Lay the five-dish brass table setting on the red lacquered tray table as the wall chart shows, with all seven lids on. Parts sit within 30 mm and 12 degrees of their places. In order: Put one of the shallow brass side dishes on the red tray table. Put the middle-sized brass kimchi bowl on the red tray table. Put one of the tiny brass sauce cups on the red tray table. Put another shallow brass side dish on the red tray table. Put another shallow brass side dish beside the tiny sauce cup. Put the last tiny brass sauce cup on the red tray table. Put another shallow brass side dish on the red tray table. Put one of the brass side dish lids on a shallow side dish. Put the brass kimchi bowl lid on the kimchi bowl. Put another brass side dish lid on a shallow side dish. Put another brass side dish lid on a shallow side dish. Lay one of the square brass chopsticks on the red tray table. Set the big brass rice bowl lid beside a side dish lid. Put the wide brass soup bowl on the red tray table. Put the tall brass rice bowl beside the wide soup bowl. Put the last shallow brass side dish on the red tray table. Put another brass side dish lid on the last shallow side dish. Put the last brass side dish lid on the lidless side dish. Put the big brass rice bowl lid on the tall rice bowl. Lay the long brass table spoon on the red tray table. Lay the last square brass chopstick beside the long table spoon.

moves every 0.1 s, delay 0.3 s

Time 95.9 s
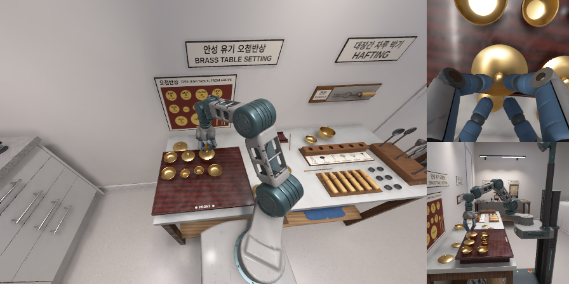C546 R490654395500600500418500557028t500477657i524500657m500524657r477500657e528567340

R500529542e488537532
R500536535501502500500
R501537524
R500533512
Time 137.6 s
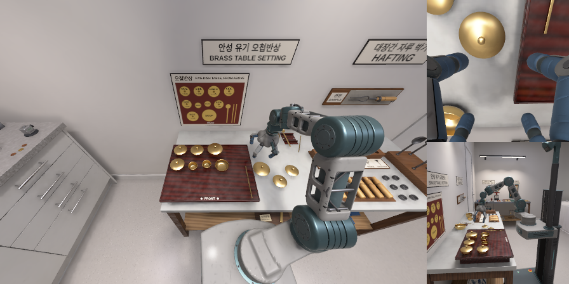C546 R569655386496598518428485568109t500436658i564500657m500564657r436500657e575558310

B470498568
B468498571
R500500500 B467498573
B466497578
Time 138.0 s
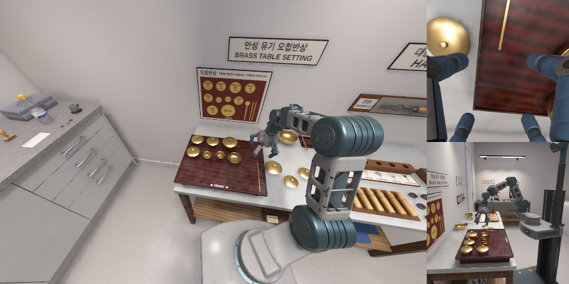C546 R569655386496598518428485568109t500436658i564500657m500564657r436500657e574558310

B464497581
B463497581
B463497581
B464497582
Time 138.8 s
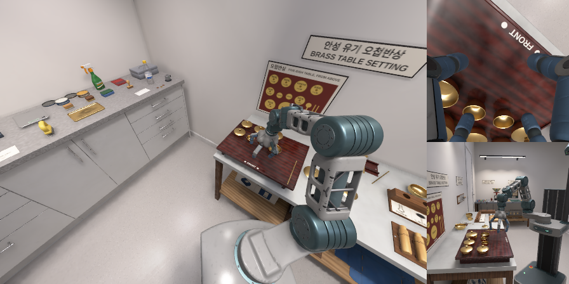C546 R569655386496598518428485568109t500436658i564500657m500564657r436500657e574558310

B467497573
B469497569
B471498564
B473498560
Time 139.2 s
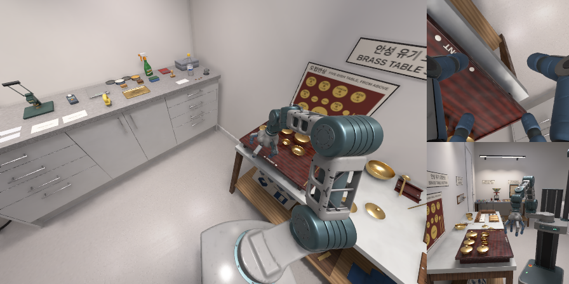C546 R569655386496598518428485568109t500436658i564500657m500564657r436500657e574558310

B475498555
B478498550
R501500500 B480498543
B483499537
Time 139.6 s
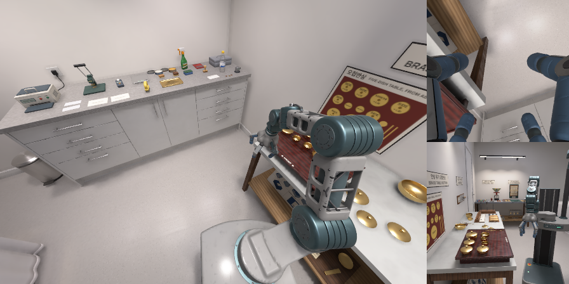C546 R569655386496598518428485568109t500436658i564500657m500564657r436500657e574558310

B487499530
B490499524
B493499519
R501500500 B496499511
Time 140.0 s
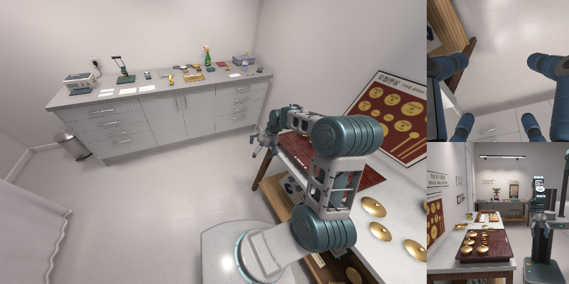C546 R569655386497598518428485568109t500436658i564500657m500564657r436500657e575558311

R501500500 B497499502
R501500500 B492499494
B482499483
B470500470
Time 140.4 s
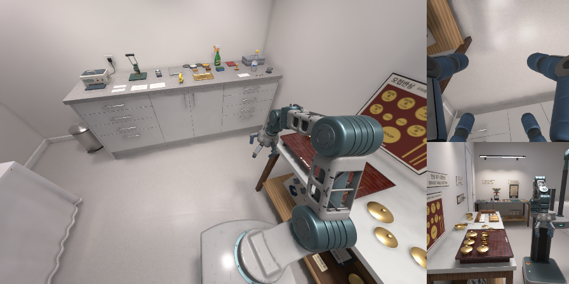C546 R569655386497598518428485568109t500436658i564500657m500564657r436500657e576558310

R501499498 B460501456
R502499499 B452502447
B445503442
B440504437
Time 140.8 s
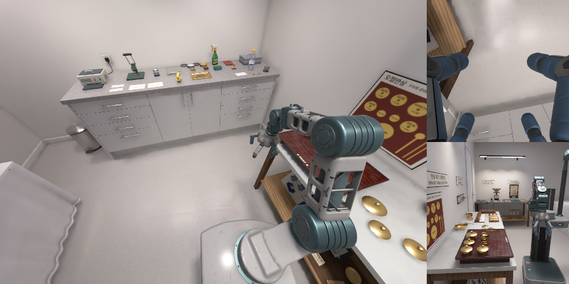C546 R569655386497598518428485568109t500436658i564500657m500564657r436500657e577558307

B436505434
R500500499 B433505433
R500500499 B432505435
B434505437
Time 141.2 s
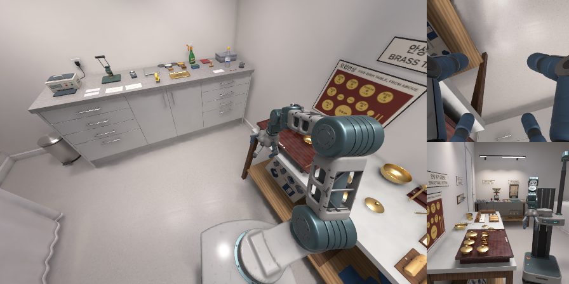C546 R570655386496598518428485568109t500436658i564500657m500564657r436500657e577558306

B437505441
B442505447
B448504454
R499500501 B456503463
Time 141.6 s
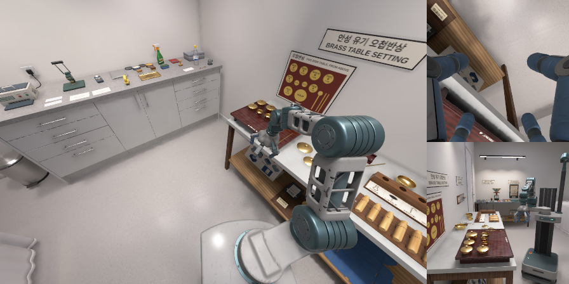C546 R570655386496598518428485568109t500436658i564500657m500564657r436500657e577558306

B465503472
B476502480
R499501501 B486502491
R498501502
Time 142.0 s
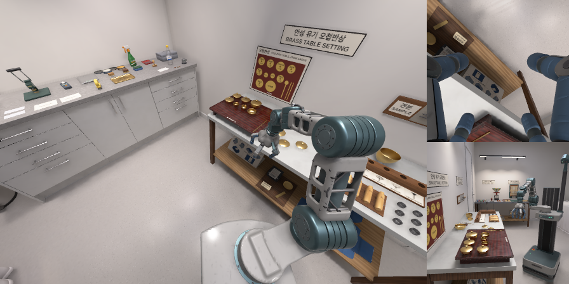C546 R570655386496598518428485568109t500436658i564500657m500564657r436500657e577558309

hold
hold
hold
hold
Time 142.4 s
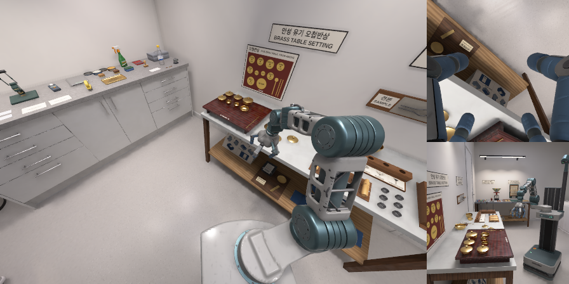C546 R569655386496598518428485568109t500436658i564500657m500564657r436500657e576558311

hold
hold
hold
hold
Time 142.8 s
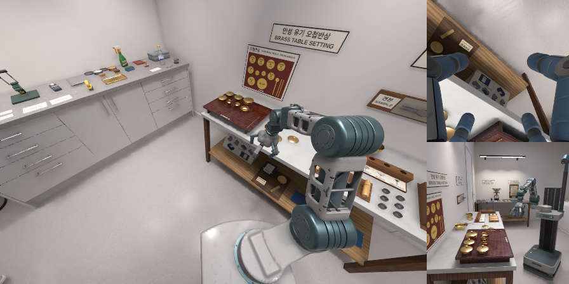C546 R569655386496598518428485568109t500436658i564500657m500564657r436500657e576558310

hold
B501500499
B507500493
B515500484
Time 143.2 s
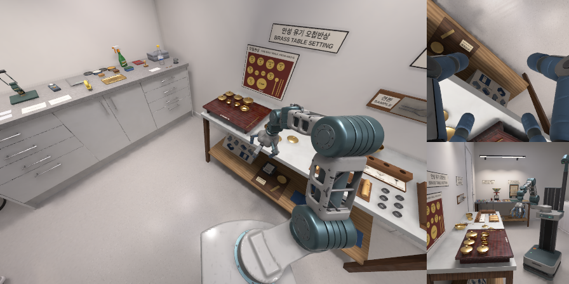C546 R569655386496598518428485568109t500436658i564500657m500564657r436500657e576558310

B524499470
R501501501 B533498455
R502500500 B541497445
B548496439
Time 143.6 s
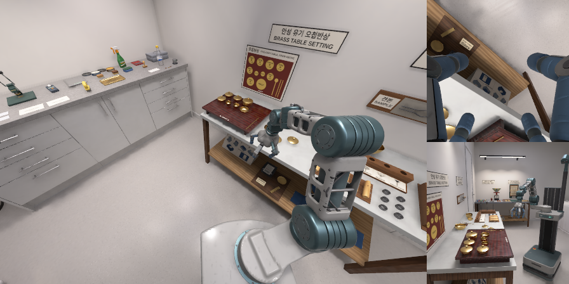C546 R569655386497598518428485568109t500436658i564500657m500564657r436500657e576558311

B554495434
B560495431
B564494428
R501501501 B567493425
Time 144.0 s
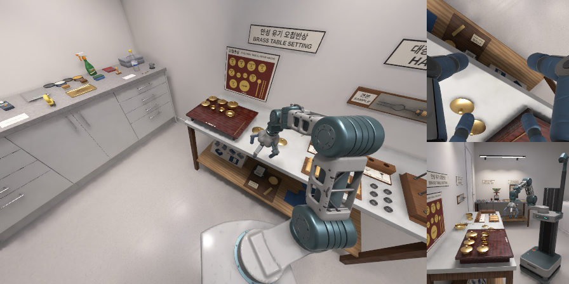C546 R570655386497598518428485568109t500436658i564500657m500564657r436500657e576558311

B569493425
R501500500 B570493428
B570493430
B568494432
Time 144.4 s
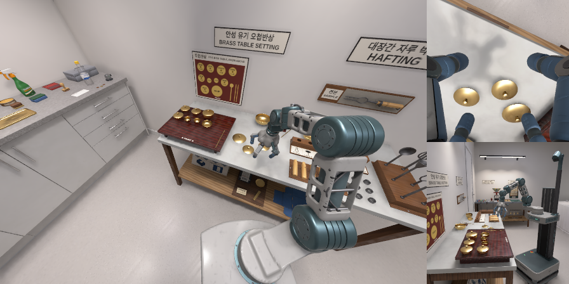C546 R570655386496598518428485568109t500436658i564500657m500564657r436500657e576558311

B564494438
B559495441
B554495447
B549496454
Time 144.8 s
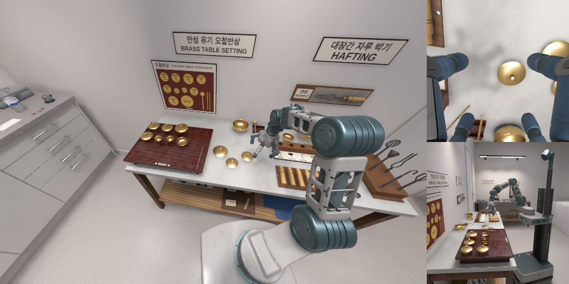C546 R570655386496598518428485568109t500436658i564500657m500564657r436500657e576558310

B542497461
B533497470
R499499499 B524498478
B516498489
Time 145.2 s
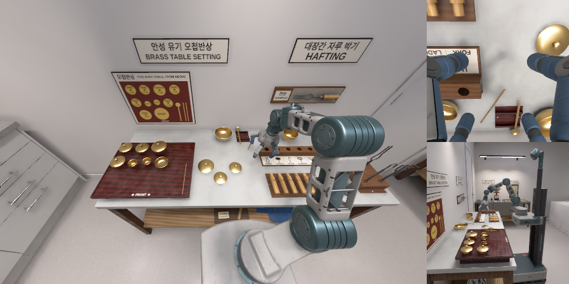C546 R570655386496598518428485568109t500436658i564500657m500564657r436500657e576558310

R498499500 B507498498
hold
hold
hold
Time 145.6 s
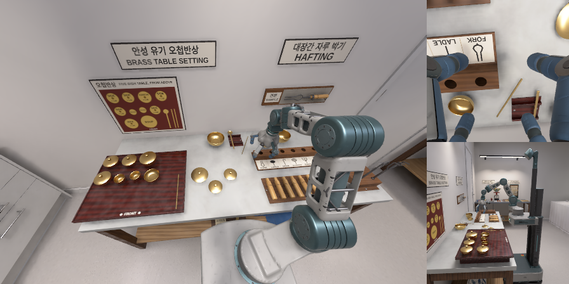C546 R569655386496598518428485568109t500436658i564500657m500564657r436500657e576558310

R500501500
hold
hold
hold
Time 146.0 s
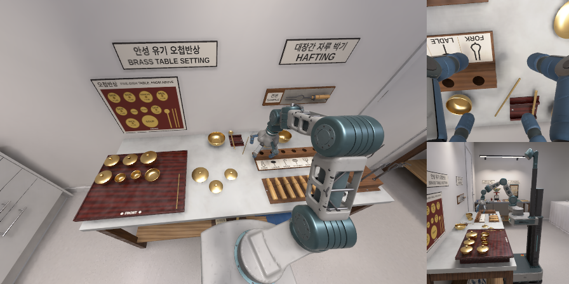C546 R569655386496598518428485568109t500436658i564500657m500564657r436500657e576558310

hold
hold
R491501507499499500500 B500500500
R481502515499498499500
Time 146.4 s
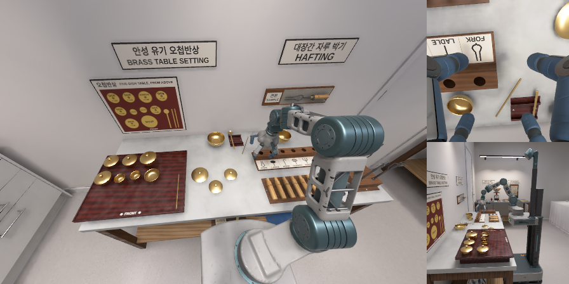C546 R569655386496598518428485568109t500436658i564500657m500564657r436500657e576558310

R469505525498496499500
R461508532497496499500t500494500i506500500m500506500r494500500
R457511535496495499500t500482500i518500500m500518500r482500500
R455512536497495499500i518500500
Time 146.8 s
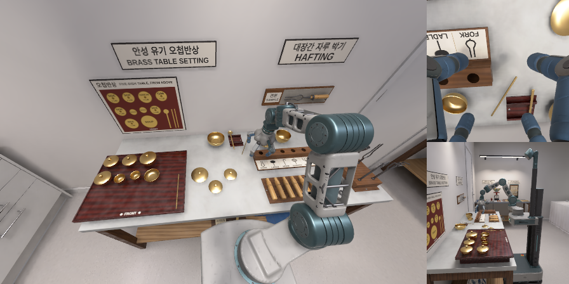C546 R562656391497599516426487566109t500436658i564500657m500564657r436500657e572560317

R456512535497495499500r487500500
R456513535497495499500
R456514535497495499500
R456514535498495498500
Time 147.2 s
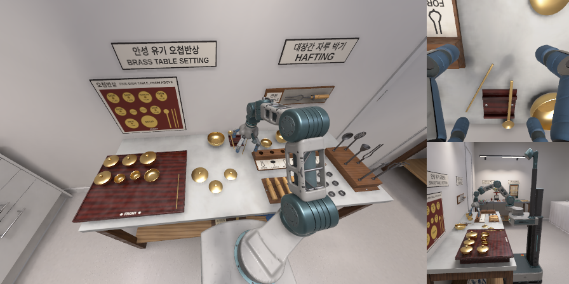C546 R544661406497599510422491562143t500419658i581500658m500580658r420500658e561568335

R456514535498495498500
R456515535498495499500
R457516535498495499500
R459516534498495499500
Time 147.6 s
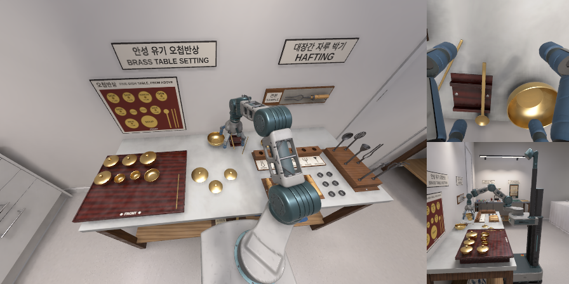C546 R525667421499600505417496556145t500418658i582500657m500582657r417500658e546579352

R465515528498496499500
R474513521499497499500
R486507512
hold
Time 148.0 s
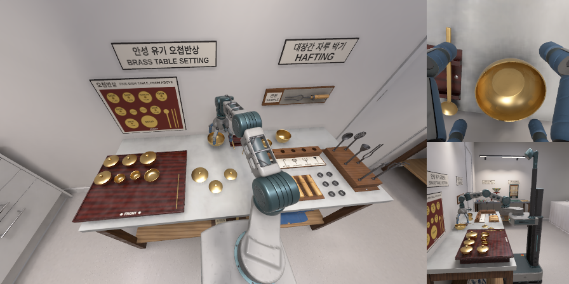C546 R509673434500600500413500550145t500418658i582500657m500582657r417500658e530596365

R500500501
hold
hold
R499507501
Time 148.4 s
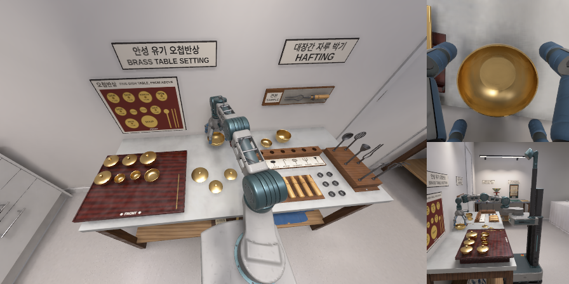C546 R505675437500600500413500549145t500418658i582500657m500582657r417500658e525602368

R500515502
R500520502
R500518502t500505500i494500500m500494500r506500500
R500514501t500511500i488500500m500488500r512500500
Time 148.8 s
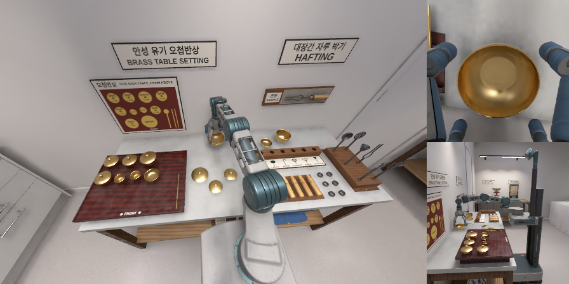C546 R505678437500600500413500549145t500418658i582500657m500582657r417500658e525603368

R499511500t500511500i488500500m500488500r512500500
Rt500502500i496500501m500496501r504500501
Rt500511501i482500501m500482501r517500501
Rt500522499i466500498m500467498r533500498
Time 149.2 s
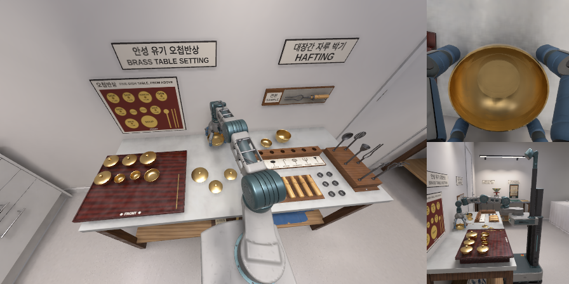C546 R505685438500600500413500549127t500427658i573500657m500573657r427500658e524607369

Rt500530497i454500493m500456493r544500493
R500500500
Rt500523499i463500496m500464495r534500496
Rt500517500i471500498m500473498r525500498
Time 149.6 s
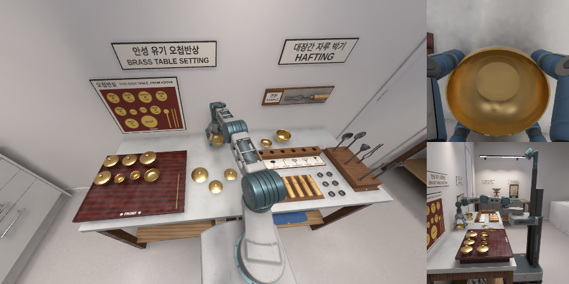C546 R505685438500600500413500549116t500431657i569500658m500566658r434500658e524607369

Rt500512500i479500499m500481499r518500499
Rt500509501i484500500m500486500r513500500
R499494499t500506501i488500500m500490500r509500500e501502500
R498483498t500506501i489500500m500491500r508500500e502494497
R492473492500499500500t500508501i486500501m500488500r512500501
R481467479500498501500t500513500i479500500m500481499r518500500
R471469468500498500500t500515500i475500499m500478499r522500499
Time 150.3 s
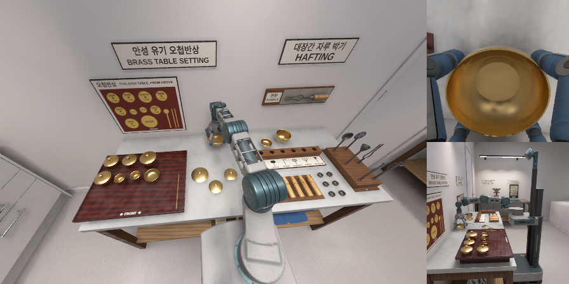C546 R505683437500600500413500549118t500430658i570500658m500567658r432500658e525606368

R467473463500498500500t500517500i473500499m500475499r525500499
R464478462499497500500t500516500i474500499m500476499r523500499
R463482460499497500500t500514500i476500499m500478499r521500499
R462484460499497500500t500513500i478500499m501479499r520500499
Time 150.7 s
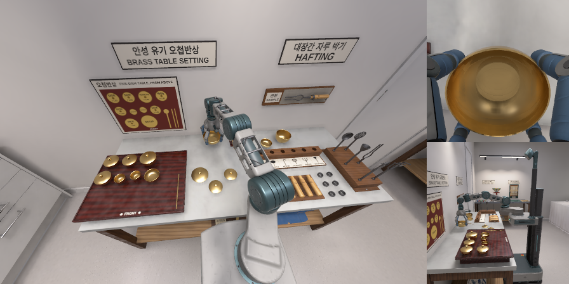C546 R494671426500600501412500547117t500431658i569500658m500567658r433500658e523592361

R462485460499497500500m501480499r519500499
R462486460499497500500t500512500i479500499m501481499r518500499
R462488459500497500500i480500500m501482500r517500500e487488478
R462488459500497500500e487493479
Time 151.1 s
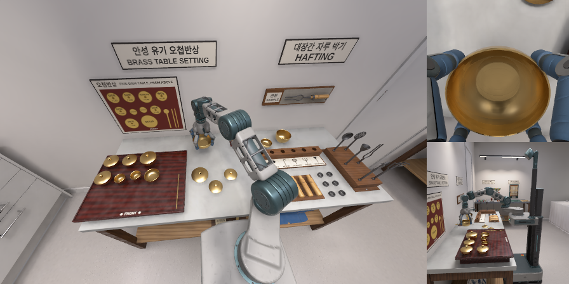C546 R478664409500600500410500543117t500431658i569500658m500567658r433500658e518583351

R462489459499497500500t500511501i481500500m501483500r516500500e485493481
R462491460499497500500m501483500
R462492459499497500500m501483500
R462492459500497501500t500513500i479500499m501480499r519500499
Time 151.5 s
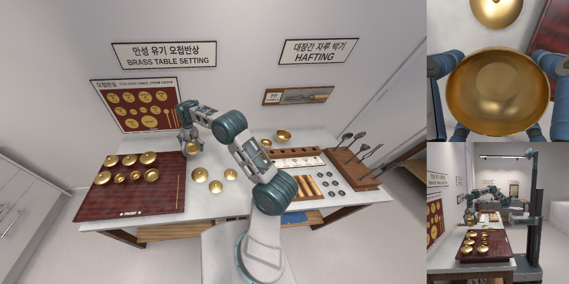C546 R462660392500600501408500539118t500431658i569500658m500567658r433500658e512579342

R462493459500497500500t500515500i475500499m501477499r522500499
R461493459500497500500t500516500i474500499m501476498r524500499
R461495459499497500500m501476498r523500499
R462496459499497500500t500514500i476499499m501477499r522499499
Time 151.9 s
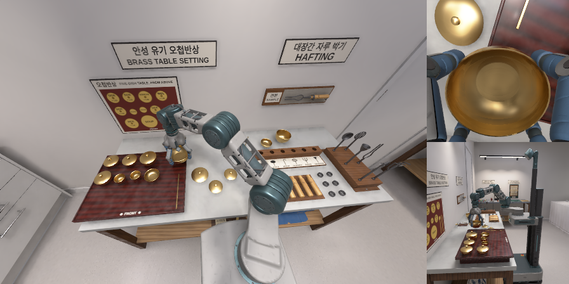C546 R446657375500600501406500535117t500431658i569500658m500567658r433500658e504576335

R462497459500497500500i477499499m501479499r521499499
R461498459500496501500t500513500m501480499r520499499
R461499459500496501500i478499499m501480499r519499499e473508485
R462501460500497500500m501480499e472511484
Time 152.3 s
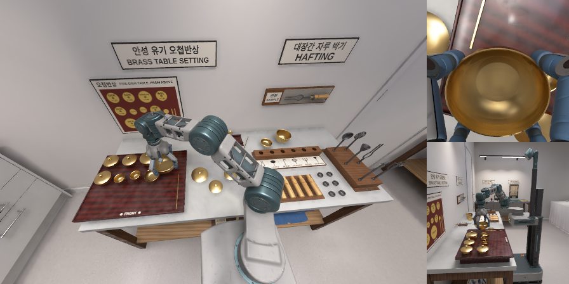C546 R430655358500600500405500531117t500431658i569500658m500567658r433500658e494576328

R462503459500497500500m501481499
R462506459500497500500t500512500i479499499m501481499r518499499
R463510460500497501500
R467516465500498501500i480499500m501482500r517499500
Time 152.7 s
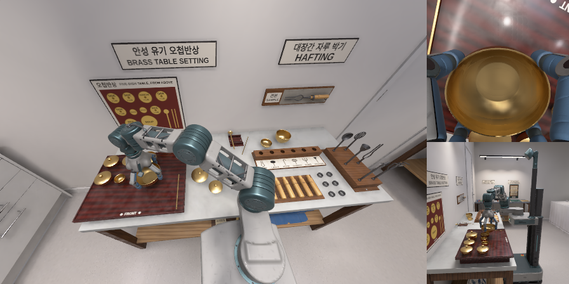C546 R414656341500600500404500527117t500431658i569500658m500567658r433500658e482580321

R475523473500498501500t500511501i481499500m501483500
R485523483i482499500m501484500r515499500
R494518493t500510501i482499500m501484500r515499500
R499511498500500500500t500505500i491500500m501492500r508500500
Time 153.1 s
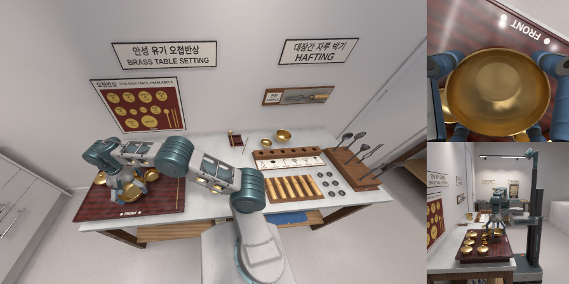C546 R400663326500600500403500523117t500431658i569500658m500567658r433500658e470585315

R501506500t500500499i499500500m500499500r501500500
Rt500498500i502500500m500502500r498500500
Rt500496500i504500500m500504500r496500500
Rt500491500i509500500m500510500r490500500
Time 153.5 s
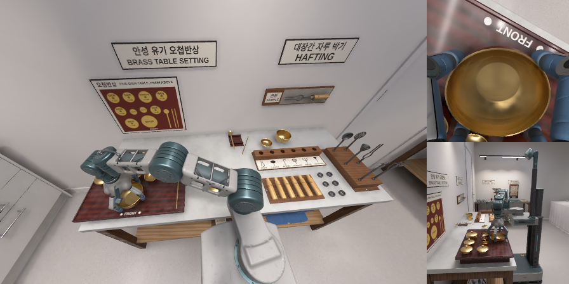C546 R398669324500600500403500523119t500430658i570500658m500568658r432500658e468588314

Ri509500500m500511500r490500500
Rt500495500i506500500m500508500
Rm500504499
Rr499500499
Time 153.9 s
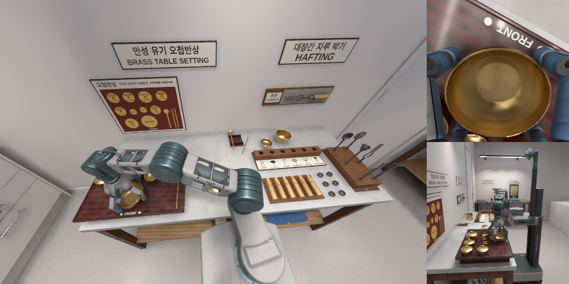C546 R398669324500600500403500523135t500422657i577500658m500576658r424500658e468588314

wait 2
R500489500
R501477501
R510466505
R521464511501501500500t500505500i496500500m500495500r505500500e523481503
